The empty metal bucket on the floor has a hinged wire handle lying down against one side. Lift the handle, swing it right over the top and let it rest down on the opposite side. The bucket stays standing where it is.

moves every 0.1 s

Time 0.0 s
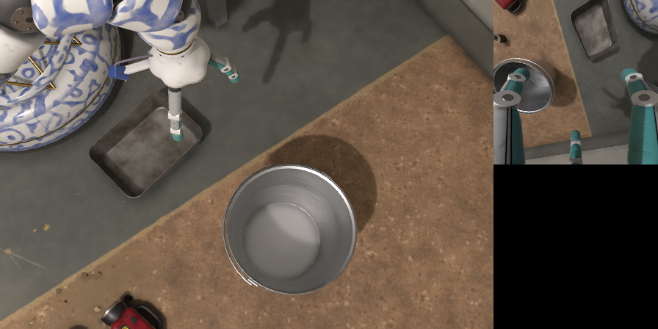C574 R475662328500600500520500598142t500418647i571541647m429541647e416599302

R500499501t500501500i499500500m501500500
R502503497497500500500t500512500i490494500m510494500
R505508492493501499500
R510515484488501498500t500510499i491495499m509495499
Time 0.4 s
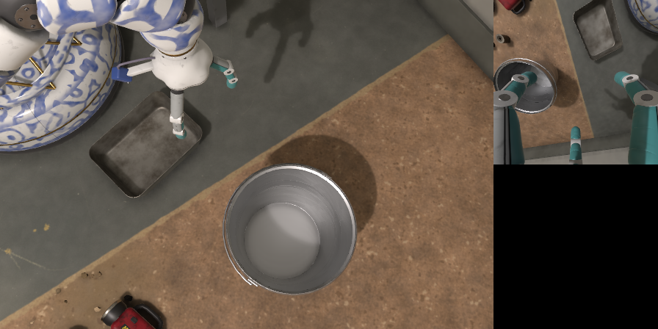C574 R476663326500600496520504598126t500429647i561535647m439535647e416599302

R515521478483502498500t500507499i491495499m509495499e508509519
R519525474480502497500t500506500i490495500m510495500e510515524
R521526473478502497500t500505500i490494500m510494500e510521529
R521526471478502496500t500506500i490494500m510494500e510527531
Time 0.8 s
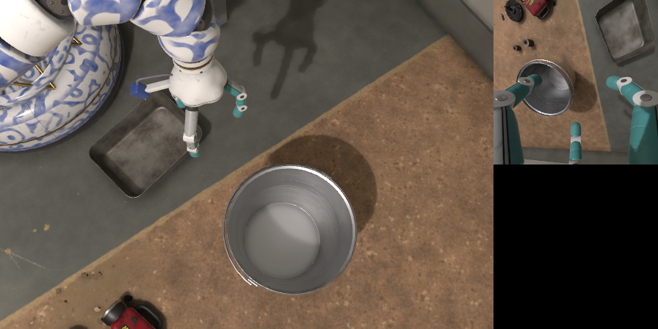C574 R482672317502597475523524594103t500437647i550529647m450529647e419603309

R521526471477502496500t500507500i496497500m504497500e509533535
R521527472477502496500t500508500i496497500m504497500e509536537
R520528471477502497500t500509500e509538539
R519527473478501497500t500500501i494497500m506497500e509533536
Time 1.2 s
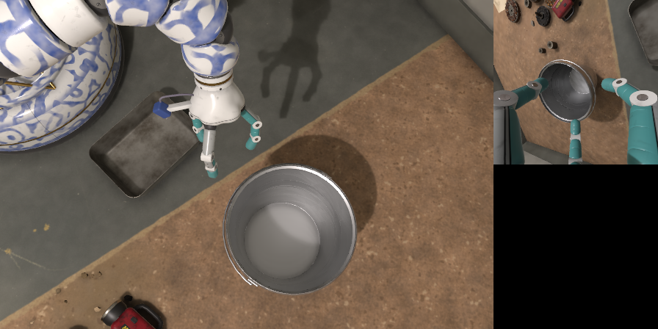C574 R489681306504588453526545585089t500447647i545526647m455526647e423614320

R516523476480501497500t500508500i482490498m518490498
R512519481483500497500t500502500i500501500m500501500
R510512486487500497500i505503500m495503500
R507506492491500498500t500499500e505504511
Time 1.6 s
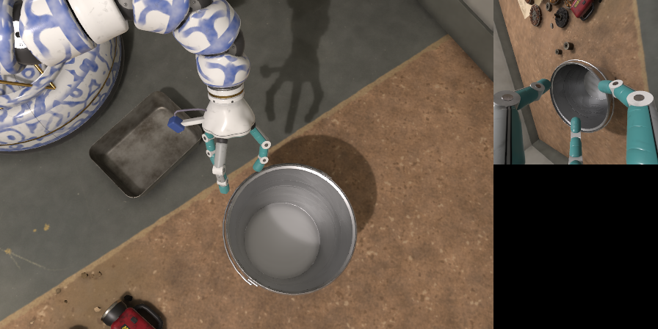C574 R493687299505578438528559576083t500449647i542524647m458524647e426621329

Ri504502500m496502500
hold
R501499501
hold
hold
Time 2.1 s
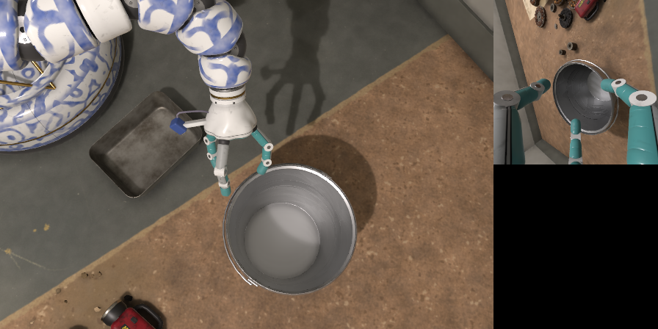C574 R494688298505576436528561574086t500449647i544525647m456525647e427621330

hold
hold
R500499501
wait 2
R500499501
R500504501e500505499
R500512501e500513499
R500522501e500523499
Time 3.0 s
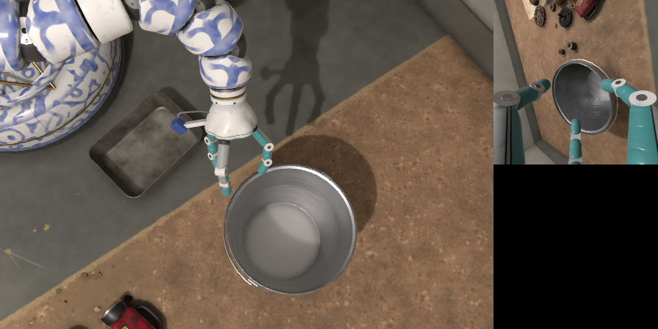C574 R494689299505576436528561574086t500449647i544525647m456525647e427623330

R500529500e500529500
R499534500e499533501
R499533500e499532501
R500530501e499530501
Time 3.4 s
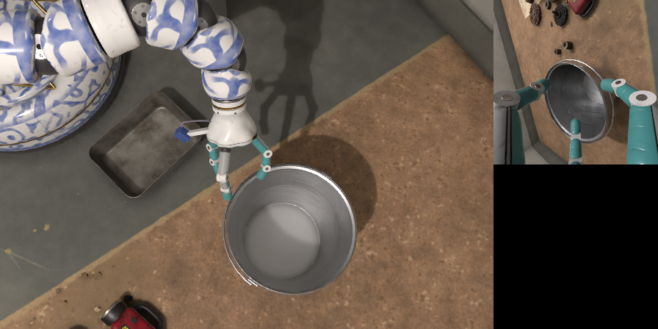C574 R494700299505576436528561574086t500449647i544525647m456525647e427633331

R500524501e500526499
R500515501e500519498
hold
R500501500
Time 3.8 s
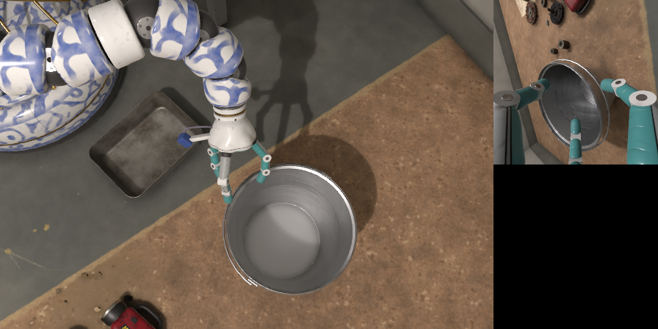C574 R494706299505576436528561574086t500449647i544525647m456525647e427640330

hold
hold
R500510497500498500500
R501520494500496500500
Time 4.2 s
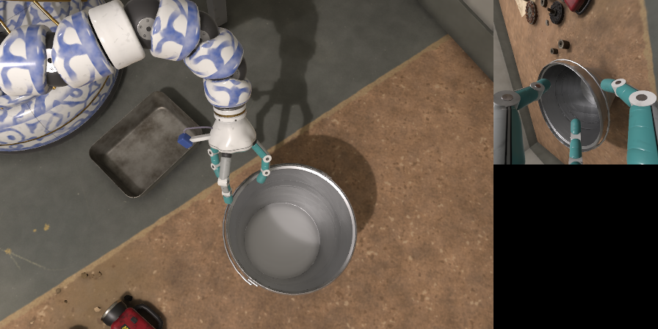C574 R494707299505576436528561574086t500449647i544525647m456525647e427640330

R502528491500494500500
R502529491500494500500
R504530491
R507528493
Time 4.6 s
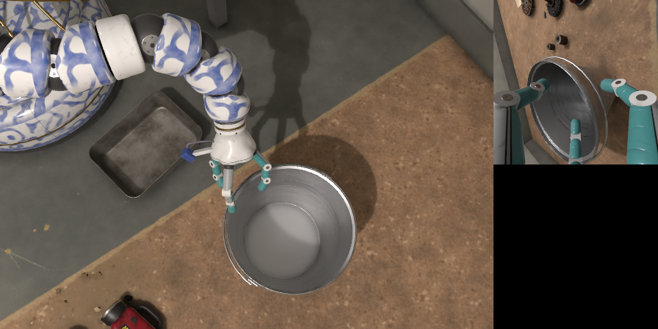C574 R495717296509577436523561576086t500449647i544525647m456525647e426645331

R509524493
R511517493
R510509493
R510501493
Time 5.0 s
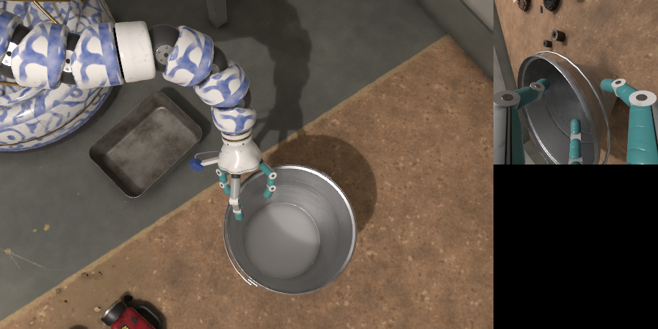C574 R498724293509577436523560576086t500449647i544525647m456525647e430647335

R506492496
R503485498
R500480499
R500478499
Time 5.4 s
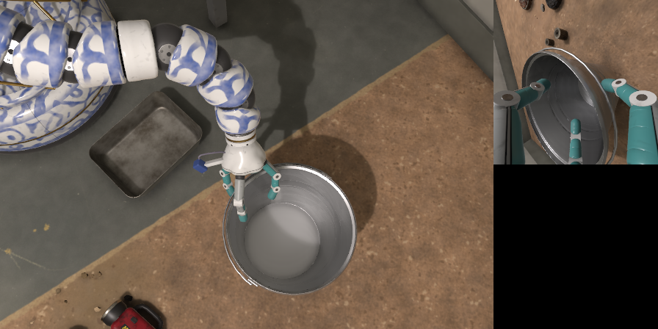C574 R500720292509577436523561576086t500449647i544526647m456525647e430645334

R501477499
R501478499
R501479498
R502479498
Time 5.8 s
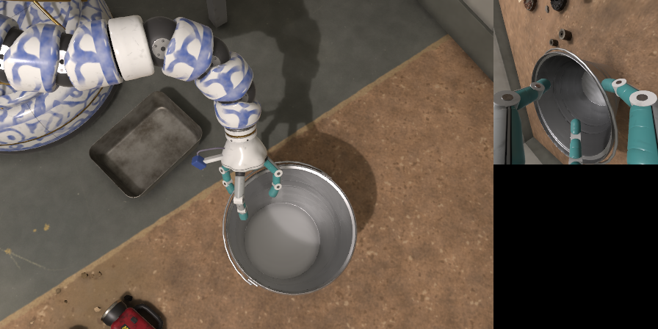C574 R500713292510577436523561576087t500449647i545526647m456525647e430642331

R505479498i499499500
R506481497
R504486497
R502492497
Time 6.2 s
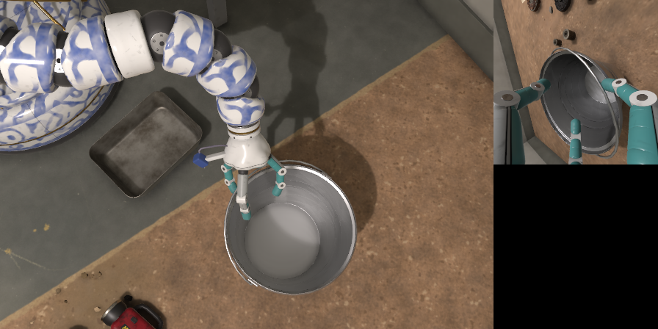C574 R502707291510577436523560576087t500449647i545526647m456525647e431639330

hold
Ri498499500
hold
hold
hold
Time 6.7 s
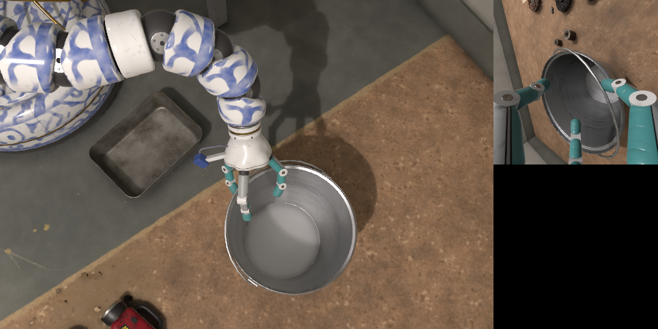C574 R502707291509577436523561576086t500449647i544525647m456525647e431638330

R504494502502503497500
R510489504504505494500
R517484506507509491500
R522481506510511489500
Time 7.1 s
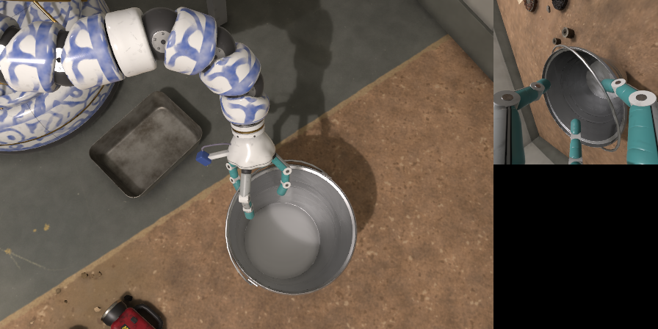C574 R505704291510578439530556577086t500449647i544525647m456525647e432637329

R525479506513512488500
R526480505515511488500i499500500
R526482502516511489500
R527484499517509489500
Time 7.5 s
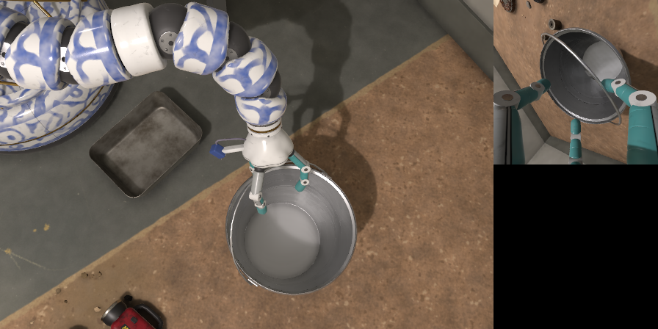C574 R513699293514585450546539579086t500449647i544525647m456525647e438632327

R527487496519508490500
R525490493520507490500
R525492491521505491500
R523493489521504491500
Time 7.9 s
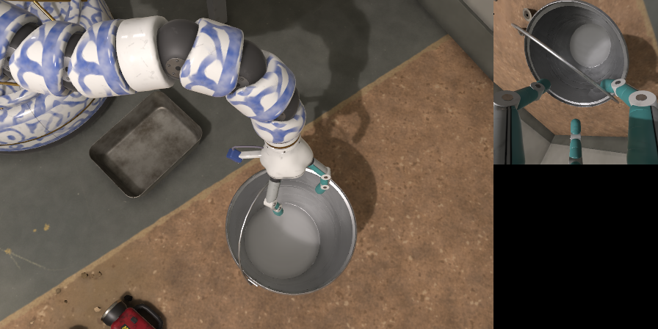C574 R522696292519593468557516581086t500449647i544525647m456525647e442627321

R520495487521503491500
R518496486522502491500i500501500
R516497484522501491500
R513497482522501491500e504490468
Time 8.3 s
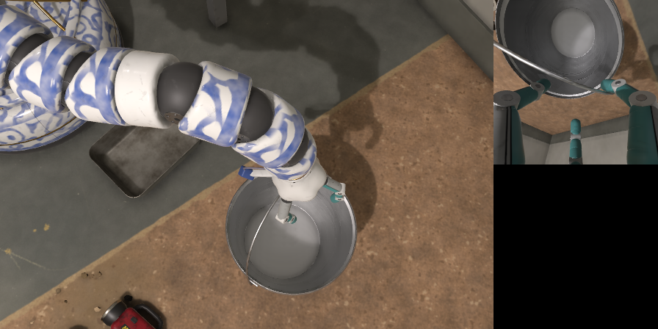C574 R529695288527596491560491580086t500449647i544526647m456525647e445624311

R512496482522500490500e503492466
R509497479522500490500i501500500
R508495477521501488500
R506494474520501487500
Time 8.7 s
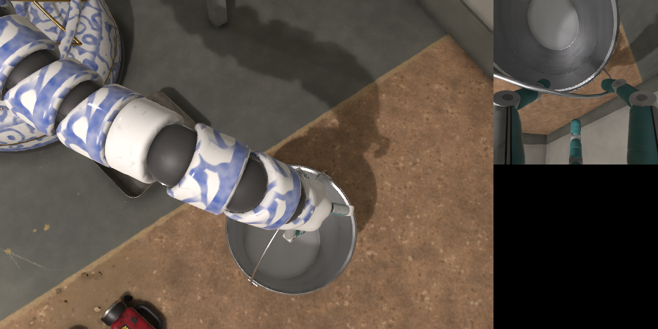C574 R533694282538591514557465574086t500449647i544526647m456525647e446622300

R503495472518502486500
R501494468517503486500
R499493465514504485500i499500500
R496493461510506485500
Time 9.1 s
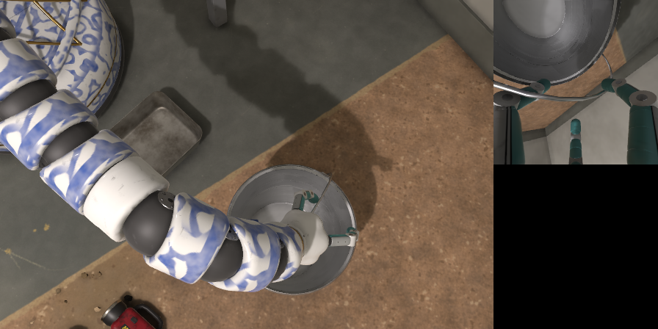C574 R534692272552580530552442563086t500449647i545526647m456525647e443622287

R491499459506507487500
R488505459502509488500
R484515465498509490500
R480524472495509493500
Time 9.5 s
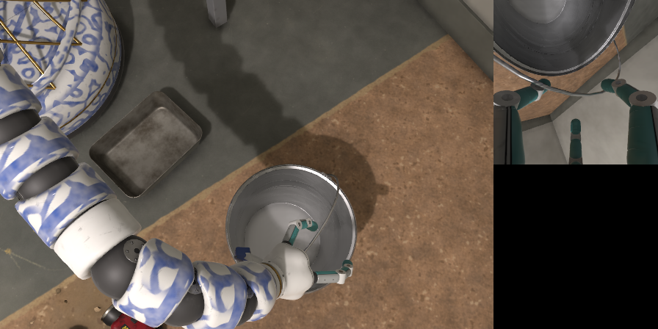C574 R532693259565570529548433556086t500449647i544526647m456525647e435628280

R478527477493509496500
R480525482492508498500
R483520488492506499500
R487515492494504500500
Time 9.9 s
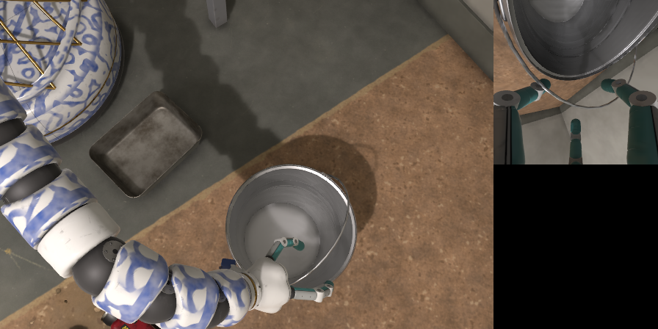C574 R525702252569570517551436557086t500449647i544526647m456525647e426636281

R493508496496502500500
hold
R499499500
hold
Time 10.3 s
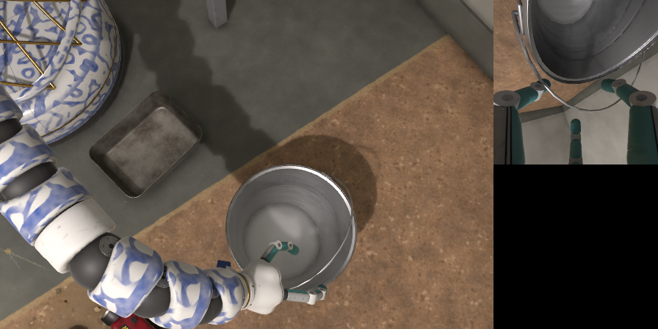C574 R523705251569571514552438558086t500449647i544526647m456525647e424638282

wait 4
R499498500t500501499
hold
hold
hold
R501503497
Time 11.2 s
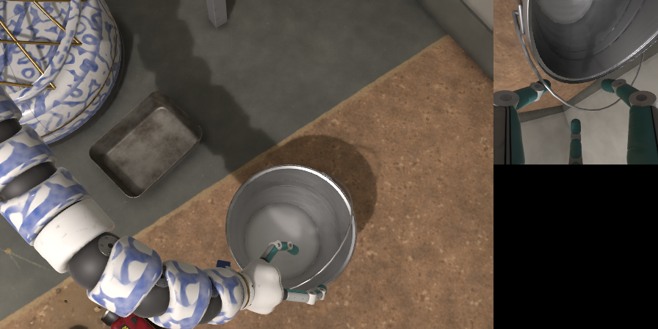C574 R523704251570571513552438558086t500449646i544526647m456525647e423638282

R502507494
R503511492t500500501
R503514493
R502517496t500500501e516494497
